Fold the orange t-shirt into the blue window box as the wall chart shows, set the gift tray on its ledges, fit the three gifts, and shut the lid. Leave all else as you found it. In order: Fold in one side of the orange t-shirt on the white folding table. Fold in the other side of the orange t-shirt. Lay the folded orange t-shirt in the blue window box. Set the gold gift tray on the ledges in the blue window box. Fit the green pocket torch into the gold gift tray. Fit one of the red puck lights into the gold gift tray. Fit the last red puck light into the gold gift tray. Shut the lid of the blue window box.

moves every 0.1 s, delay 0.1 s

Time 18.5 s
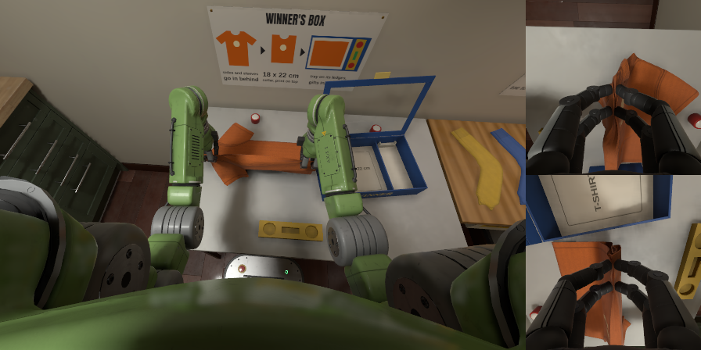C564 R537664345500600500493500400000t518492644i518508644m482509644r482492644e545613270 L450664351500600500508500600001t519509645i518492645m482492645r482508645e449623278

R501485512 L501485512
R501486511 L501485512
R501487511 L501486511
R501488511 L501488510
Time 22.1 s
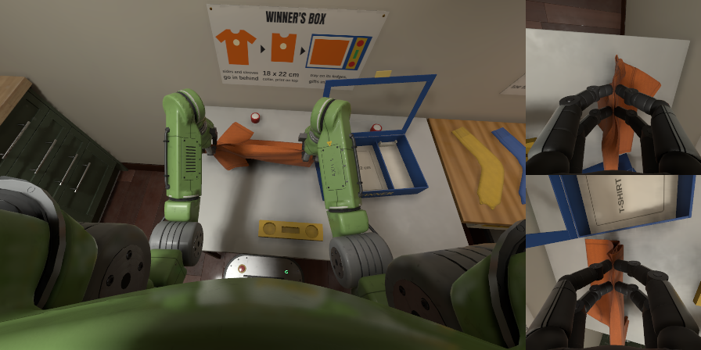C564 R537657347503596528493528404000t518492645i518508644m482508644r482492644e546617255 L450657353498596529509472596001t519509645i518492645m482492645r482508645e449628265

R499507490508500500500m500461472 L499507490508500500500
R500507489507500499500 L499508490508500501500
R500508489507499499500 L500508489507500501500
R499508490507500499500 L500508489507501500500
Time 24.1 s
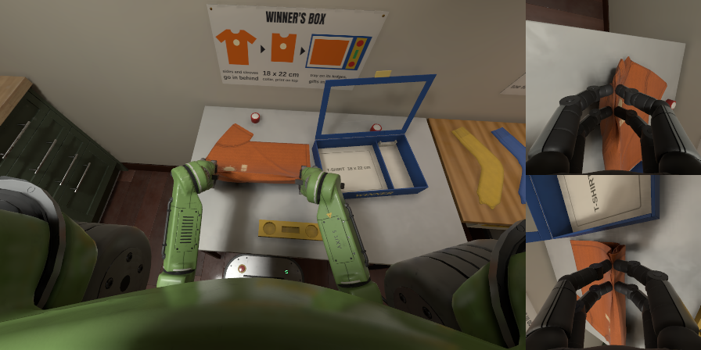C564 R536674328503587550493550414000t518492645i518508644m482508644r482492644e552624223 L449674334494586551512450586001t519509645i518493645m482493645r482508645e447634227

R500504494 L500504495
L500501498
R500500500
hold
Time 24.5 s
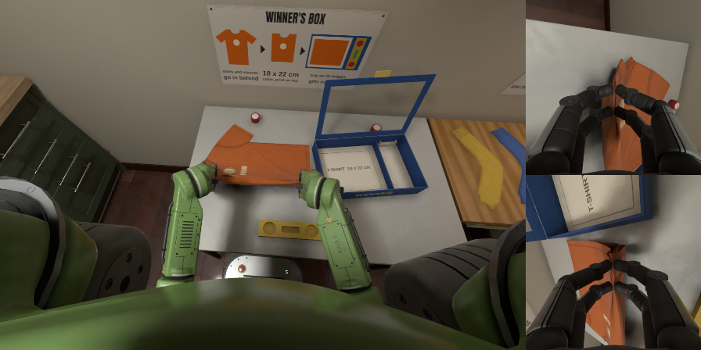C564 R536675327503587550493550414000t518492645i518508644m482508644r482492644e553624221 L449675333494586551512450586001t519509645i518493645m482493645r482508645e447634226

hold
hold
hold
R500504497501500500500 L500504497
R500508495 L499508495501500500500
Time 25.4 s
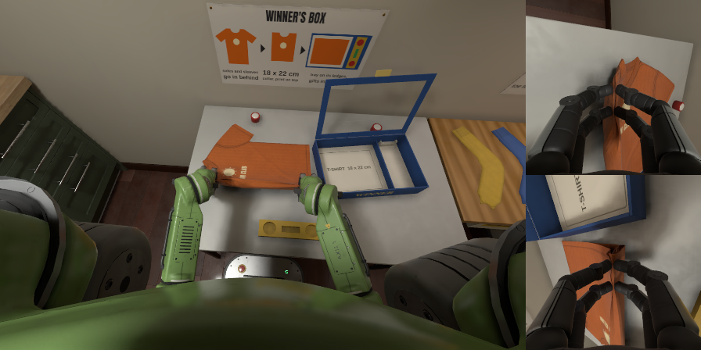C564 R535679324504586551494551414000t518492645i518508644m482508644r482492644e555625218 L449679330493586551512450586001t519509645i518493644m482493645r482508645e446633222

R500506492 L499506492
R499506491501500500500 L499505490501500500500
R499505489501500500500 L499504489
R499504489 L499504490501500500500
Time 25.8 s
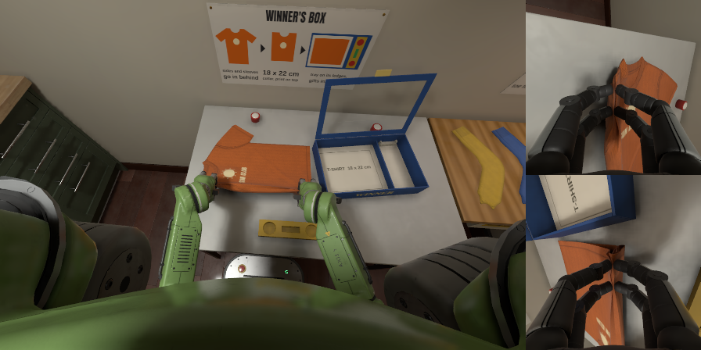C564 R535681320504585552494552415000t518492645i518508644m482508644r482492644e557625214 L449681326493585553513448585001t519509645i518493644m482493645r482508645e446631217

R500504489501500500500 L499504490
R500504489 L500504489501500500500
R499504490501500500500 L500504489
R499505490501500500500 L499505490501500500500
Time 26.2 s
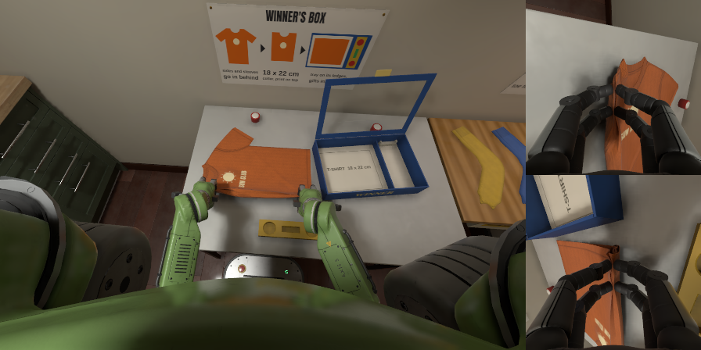C564 R535684315504585553494553416000t518492645i518507644m482508644r482492645e560623211 L448684321493584554513447584001t519509645i518493644m482493645r482508645e445630212

R499505490501499500500 L499505490501500501500
R499504491 L499505490501500501500
R500504491501500500500 L499504492
R500505492 L499504493501500501500
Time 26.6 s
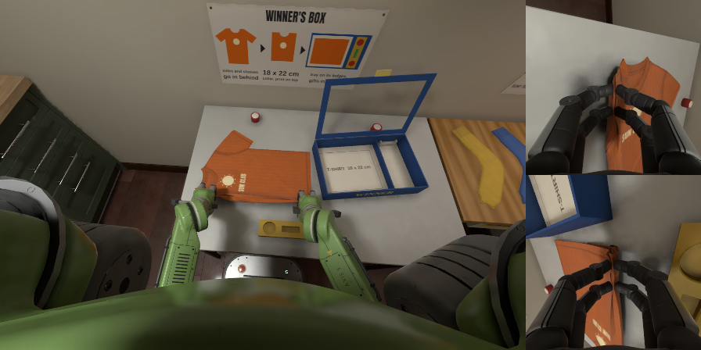C564 R535685311504584554494554416000t518492645i518507644m482508644r482492645e563622208 L448685318493583555513446583001t519509645i518493644m482493645r482508645e445628207

R499505493 L500505493
R499505494 L500505493
R500504494 L499505494
R500504495 L499505495
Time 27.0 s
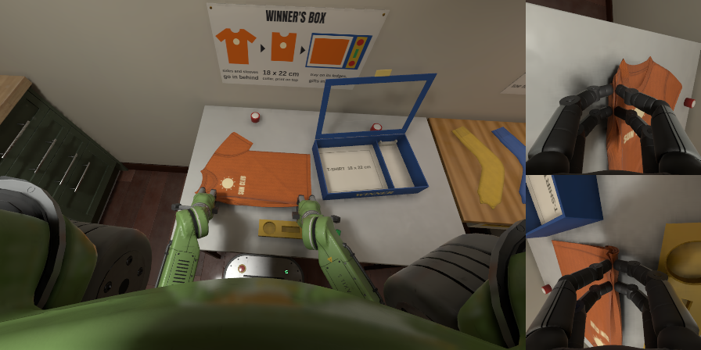C564 R534687308504584554494555416000t518492645i518507644m482508644r482492645e565622206 L448687315492583556514446583001t519509645i518493644m482493645r482508645e443626204

R499505495 L500504495
R500505496 L500504496
hold
Re503522497
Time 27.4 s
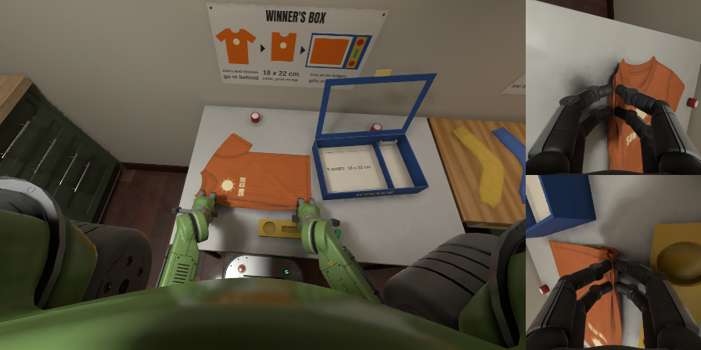C564 R534689307504584554494555416000t518492645i518507644m482508644r482492645e566622206 L448689313492583556514446583001t519509645i518493644m482493644r482508645e443626203

R500500500
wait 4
R499500501
hold
R500500501
hold
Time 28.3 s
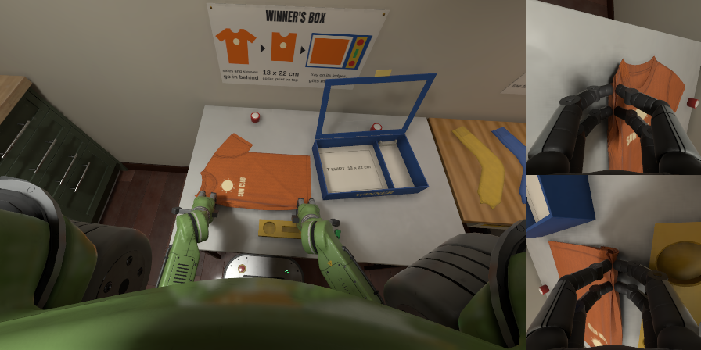C564 R534689307504584554494555416000t518492645i518507644m482508644r482492645e566622206 L448689313492583556514446583001t519509645i518493644m482493644r482508645e443626203

hold
R500499500t500527482i500464474m500463474r500538472 Lt500472483i500538472m500538472r500462472
R500498500t500517490i500476486m500475486r500525485 L500499500t500482491i500525485m500525485r500474485
R500498500t500501499i500496499m500496499r500505498e501504499 L500498500t500498499i500504498m500504498r500495498e500499500
R500498501t500493502i500508503m500507503r500493502e501506499 L500497500t500505502i500493502m500493502r500506502
R500497502t500490502i500513503m500511503r500489502e500504500 Lt500509502i500488502m500488502r500511502e501504498
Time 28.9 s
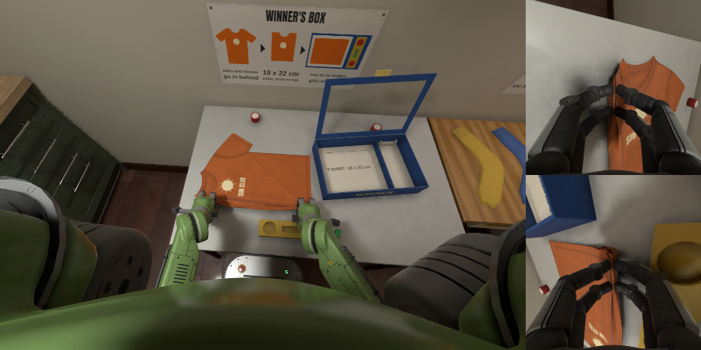C564 R534688307504584554494555416001t518490645i518507644m482509644r482491645e566623206 L448688313492583555514446583002t519510645i518492645m482492645r482509645e443625203

R500497501t500492502i500511503r500491502e500503499 L500498500t500507501i500490502m500491502r500509502e500501499
R500497500t500492500i500510501m500509501r500491501 L500498500t500508500i500490501m500490501r500510501
R500498500t500498500i500502500m500503500r500497500 L500497500t500501500i500498500m500498500r500502500
R500495500t500497500i500503500m500503500r500496500 L500495500t500503500i500496500m500496500r500504500
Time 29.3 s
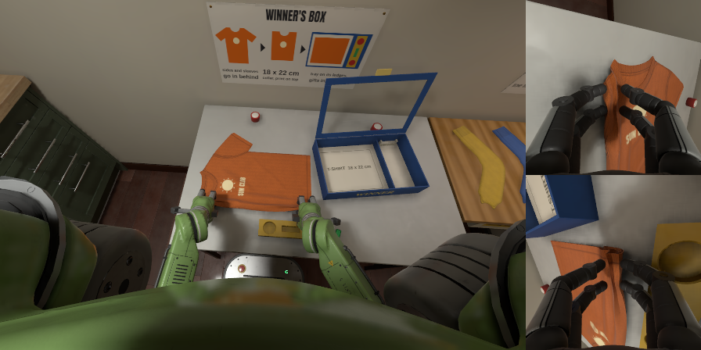C564 R534686307504584554494555416025t518479647i518520647m482520647r482480647e566623206 L448687313492583556514446583024t519520647i518480647m482480647r482520647e443625203

R500493500i500502500 L500493500t500502500i500498500
R500492500t500498500m500503500r500497500 L500492500t500503500i500497500m500497500r500503500
R500491501t500498500i500502500 L500491501499500500500
R500490502498500500500i500502500r500498500 L500491502497500499500t500502500i500498500m500498500r500502500
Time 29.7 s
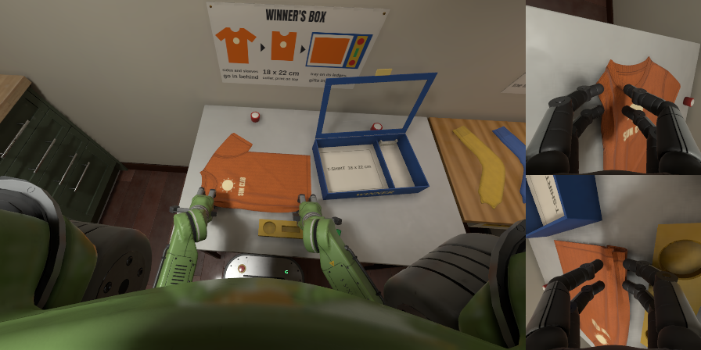C564 R534683307504584554494555416028t518478647i518522647m482522647r482478647e567622205 L448684313492583555514446583028t519522647i518478647m482478647r482522647e443624203

R500490504495500500500t500498500i500502500m500502500 L500490504495500499500t500502500i500498500
R500491506494500500500i500502500r500498500 L500491506494500499500t500502500m500498500r500502500
R500491508494500501500t500498500i500502500m500502500 L500491508494499499500t500502500i500498500
R500492509493500501500r500498500 L500491510493499499500m500498500r500502500
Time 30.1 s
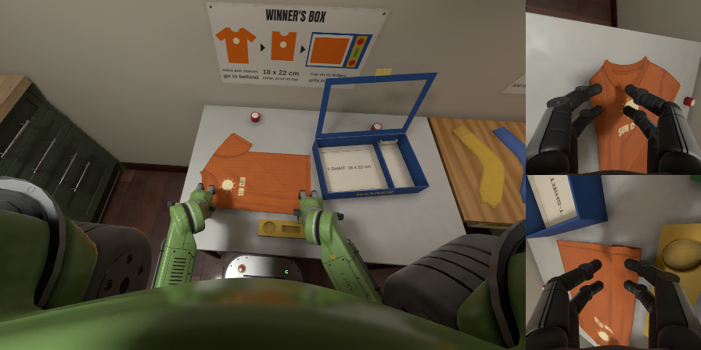C564 R534679309503588548494548412033t518476647i518524647m482524647r482475647e561623208 L448679315493587548512453587033t519525647i518476647m482476647r482524647e445626208

R501492511493500500500t500498500i500502500m500502500 L500492512493500499500t500502500i500498500
R501493514493500500500r500498500 L500493514493500499500m500498500r500502500
R501494515493500501500t500498500i500502500m500502500 L501494515493499499500t500502500i500498500
R501495517493500501500r500498500 L501495517492499499500m500498500r500502500
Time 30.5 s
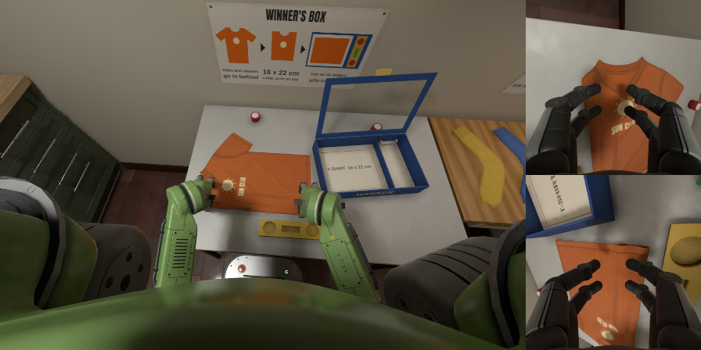C564 R535676314503592539494539408036t518474647i518526647m482526647r482474647e555625217 L448676320494591540511461591036t519526647i518474647m482474647r482526647e447630220

R501496519492501500500t500498500i500502500m500502500 L501496519492500499500t500502500i500498500
R501497520492501500500r500498500 L501497520492500499500m500498500r500502500
R501498521493500500500t500498500i500502500m500502500 L501498521492499499500t500502500i500498500
R502500521493500500500r500498500 L502499521493499499500m500498500r500502500
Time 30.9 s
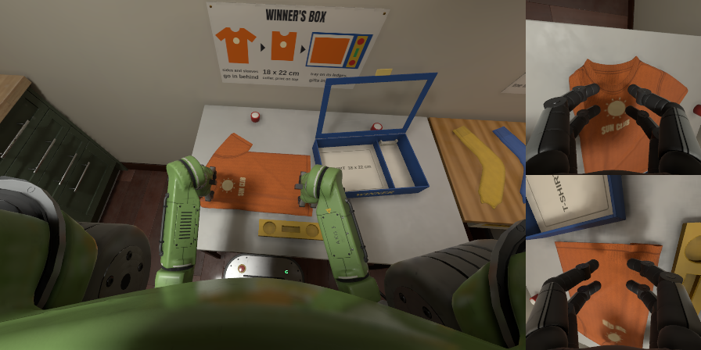C564 R535675322502596528493529404040t518472647i518528647m482528647r482472647e550626231 L448675328495596529510472595040t519528647i518472647m482472647r482528647e448632237

R501500522493500501500i500502500m500502500 L502500522493500498500i500498500
R501501522493500501500t500499500r500498500 L501502522493500498500t500501500r500502500
R501502521493500500500t500498500i500502500m500502500 L501502522493499499500t500502500i500498500m500498500
R501503520494500500500r500498500 L501502521494499499500r500502500
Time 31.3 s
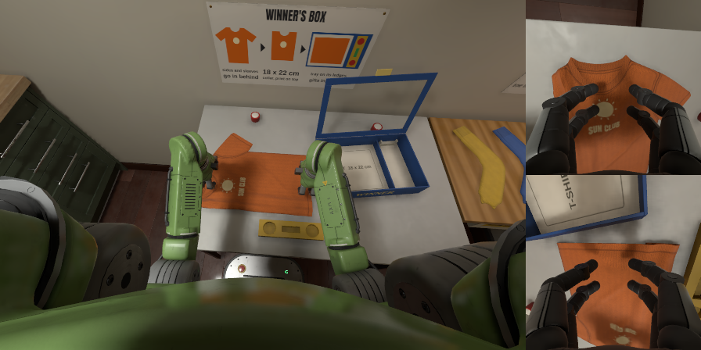C564 R536676331501598517493518402043t518470647i518530647m482530647r482470647e547625247 L449676337498598518509483598044t519530647i518470647m482470647r482530647e449631253

R502502520494500501500 L501502520494500499500
R502503519494500501500t500499500i500502500m500502500r500498500 L501503518494500499500t500501500i500498500m500498500r500502500
R501504518495500500500t500498500 L501504518495499499500t500502500
R500504516496500500500r500498500 L501504516495499499500m500498500r500502500
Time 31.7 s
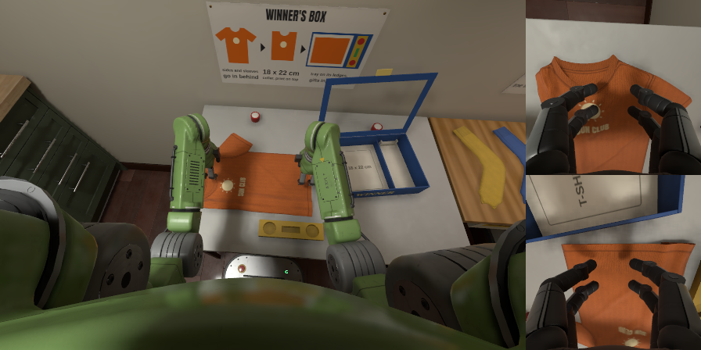C564 R536677340500600508493508401047t518469647i518531647m482531647r482468647e545623260 L450678346499600508508492599047t519531647i518468647m482469647r482531647e449629266

R501504515496500500500i500502500m500502500 L501504515496500500500t500502500i500498500
R501504513496500500500t500499500r500498500 L500504513497500500500m500498500r500502500
R500503510497500501500 L501503510497500499500
R500501506 L501501505
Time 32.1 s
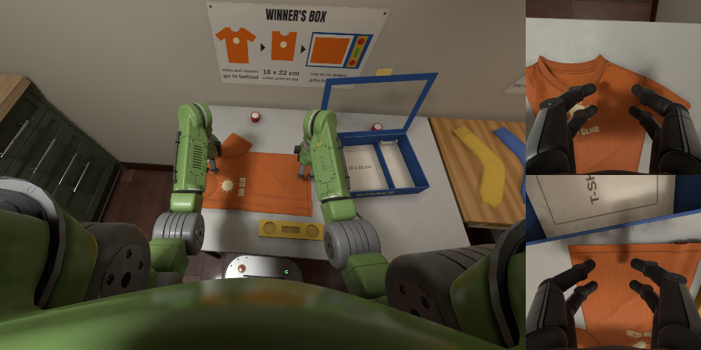C564 R536680346500600501493501400050t518467647i518533647m482533647r482467647e544622269 L450680352500600501507499600051t519533647i518467647m482467647r482533647e449627275

R501500501500500500500
hold
R500499498
hold
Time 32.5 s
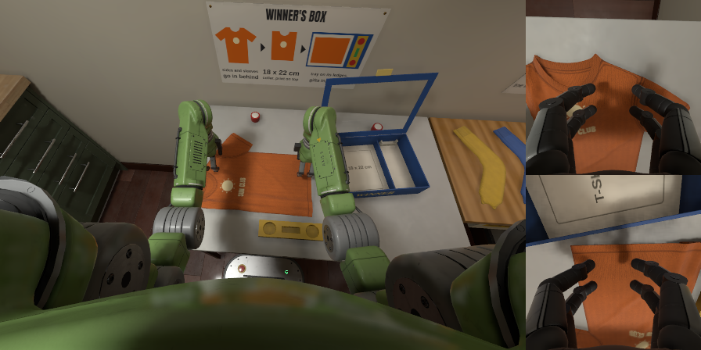C564 R536680347500600500493500400050t518467647i518533647m482533647r482466647e544622270 L450680353500600500507500600051t519534647i518466647m482466647r482534647e449627276

hold
R500502499t500503499i500497499m500496499r500503499e500495501 L500502500t500497499i500504499m500504499r500496499e500494501
R500505498t500506498i500491498m500491498r500509498 L500505499t500493499i500510498m500510498r500490498e500495500
R500508498t500502499i500497499m500497499r500503499e500499500 L500507498t500497499i500504499m500504499r500496499e500501500
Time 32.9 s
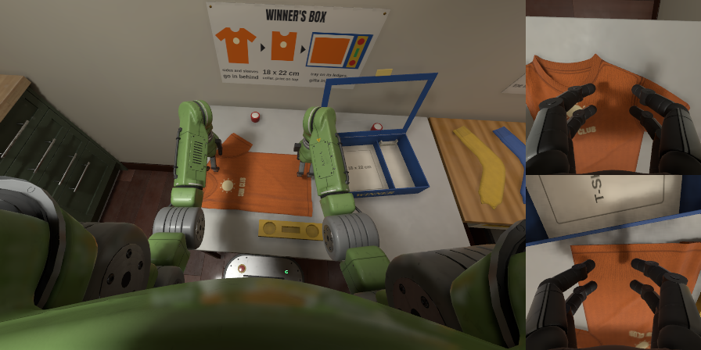C564 R536682347500600500493500400048t518468646i518532647m482532647r482467646e544622270 L450682353500600500507500600048t519532646i518468646m482468647r482532647e449627276

R500509497t500499500i500501500m500502500r500499500e500504499 L500509497t500501500i500498500m500499500r500501500e500503500
R500509497t500498501m500504501r500497501e500502500 L500509498m500496501r500504501e500504500
R500510497 L500510498t500502501i500497501
R500510498 L500510498
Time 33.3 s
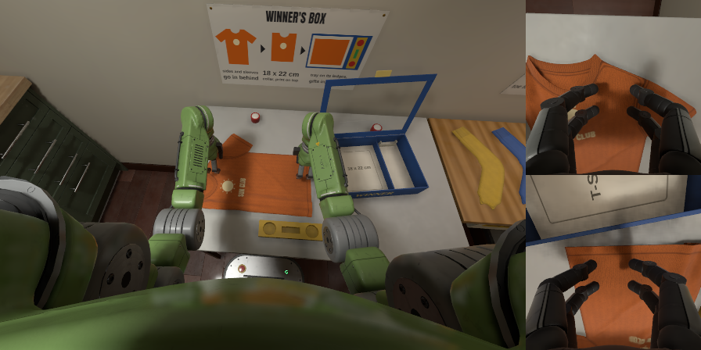C564 R536686346500600500493500400046t518469646i518531646m482531646r482469646e545622269 L450686352500600500507500600046t519531646i518469646m482470646r482530647e449629275

R500510498 L500510498
R500510498 L500510498
R500509497 L500509498
R500507498 L500508498
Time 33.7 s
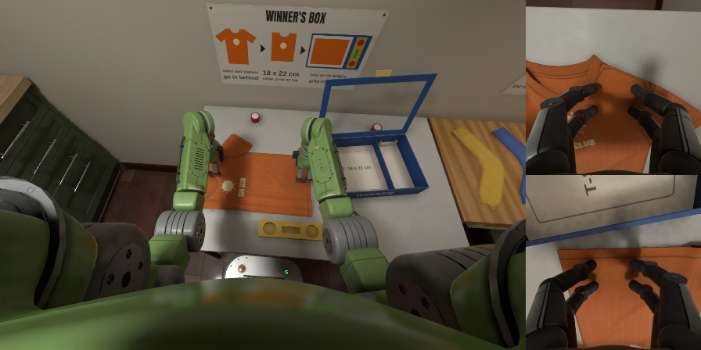C564 R536691346500600500493500400046t518469646i518531646m482531647r482469646e545624268 L450691352500600500508500600047t519532647i518469647m482469647r482531647e449630274

R500506498 L500506498
hold
R500503498 Lr500501500
Ri500501501
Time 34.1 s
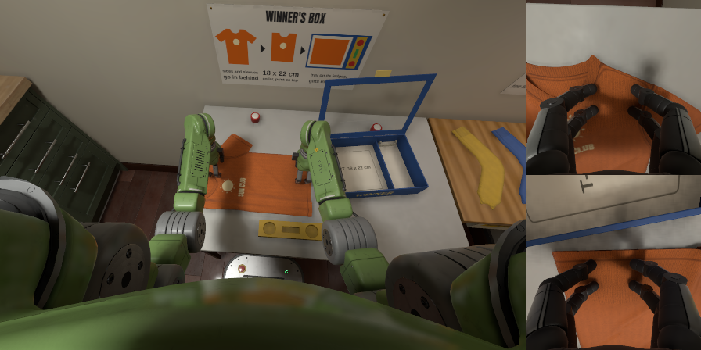C564 R536692346500600501493501400046t518469646i518531646m482531646r482469646e544625269 L450692352500600501507499600047t519532647i518469646m482469646r482531647e449631275

hold
Rt500499500
Lm500499501
Rt500501500i500499500m500498500r500502500 Lt500498500i500501500m500501500r500499500
R500503498t500506499i500491499m500491499r500509499 L500503497t500494499i500507499m500507499r500492499
R500503497t500514497i500480495m500480495r500520495 Lt500488497i500517496m500517496r500483496
R500503496t500523492i500467488m500467488r500533488 L500503497t500479493i500529490m500529490r500471490
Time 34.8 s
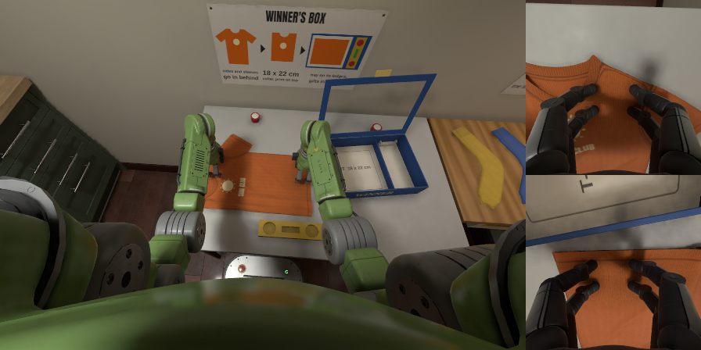C564 R536693345500600500493500400024t518478645i518519644m482519644r482481644e545625269 L450693352500600500507500600028t519523645i518479644m482479644r482521644e449631275

Rt500524491i500467486m500467486r500533486 L500502496t500478492i500530488m500530488r500470488
R500500497t500514496i500483494m500482494r500518494 Lt500487496i500517494m500517494r500483494
R500499496t500506500i500494499m500491498r500509498 L500499497t500496500i500504500m500506499r500493499
R500499496t500502501i500499501m500496500r500504500 Lt500500501i500499502m500502501r500498501
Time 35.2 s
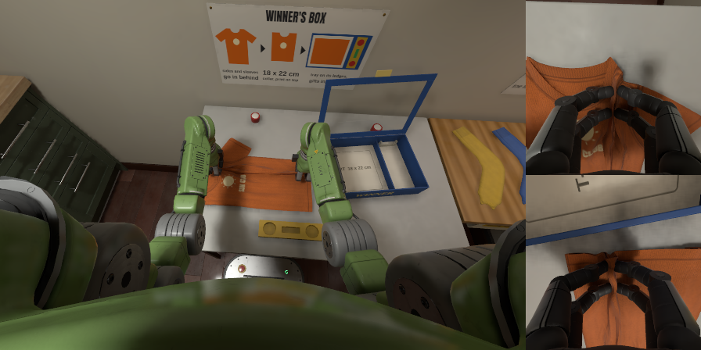C564 R536693344500600500493500400001t518489642i518506641m482509642r482491642e545625267 L450693350500600501507499600002t519512642i518494640m482491641r482509641e449631273

R500500497t500495503i500508504m500505503r500495503 L500500497t500505503i500491505m500494504r500506504
R500500497t500490503i500514505m500512504r500488504 L499500497t500509504i500486506m500488505r500512505
R500500497t500492503i500513505m500511504r500489504 L499500497t500507503i500488505
R500501497t500493503i500508503m500510503r500490503 L500501497t500506503i500492503m500491503r500510503
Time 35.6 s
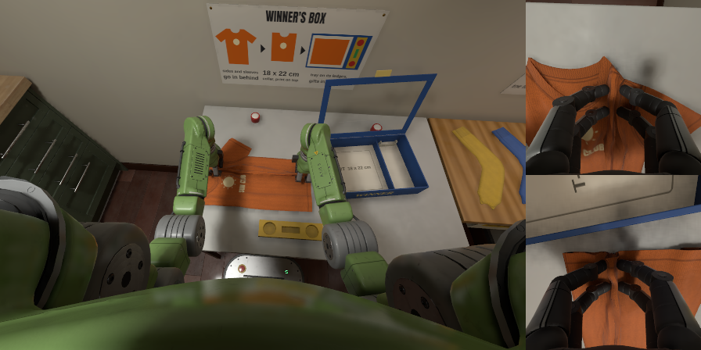C564 R536692344500600501493501400018t518482645i518516645m482516645r482483645e545625267 L450692350500600501508499600019t519518646i518483645m482483645r482516645e449631273

R500502497t500499502i500502502m500503502r500497502 L500502496t500501502i500498502m500497502r500503502
R500502497t500503499i500496499m500496499r500505499 Lt500496499i500506498m500507498r500493498
R500503497t500512496i500483494m500483494r500518494 L500503497t500486495i500519493m500519493r500479492
R500503497t500521491i500471486m500471486r500530486 L500503496t500477490i500530485m500531485r500468484
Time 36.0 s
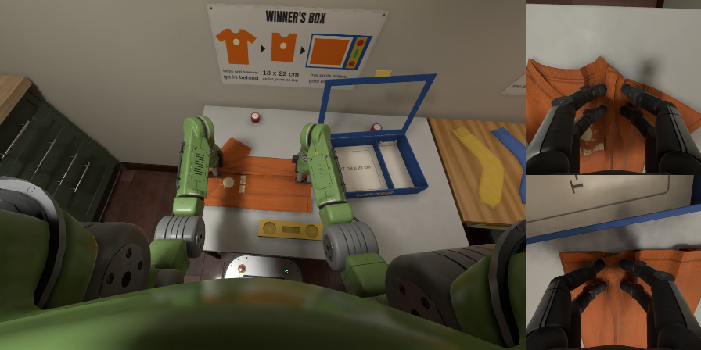C564 R536692343500600501493501400012t518485645i518513645m482513644r482487645e545625266 L450693349500600501508499600011t519515645i518488644m482488644r482511644e449631272

R500502497t500526487i500465479m500465479r500535479 Lt500476487i500532481m500532481r500467480
R500500497i500472482m500469481 L500500497t500480489i500526484m500528483r500471483
R500500496t500522488i500470481m500468480r500532480 L500500496t500479488i500529482m500531481r500469481
R500500496t500523487i500468479m500466478r500534478 L500500496t500477487i500532479m500534478r500466478
